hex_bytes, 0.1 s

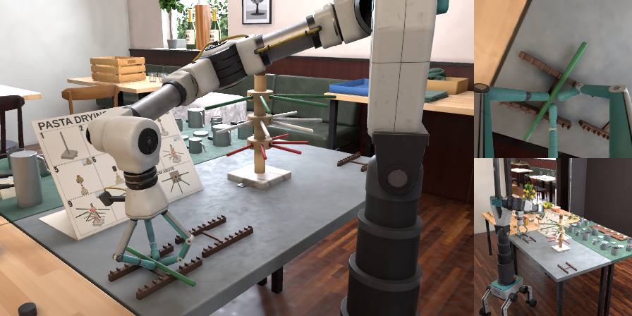R -161 474 757, 8 99 9, 65 -12 75, 16, tips 0 -14 168, 13 7 167, -12 7 167. Base. Camera 470, 0 29 96, 100 1 0

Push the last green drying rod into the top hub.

800800800800800800F208007F18027F17F58008107F7800800800800
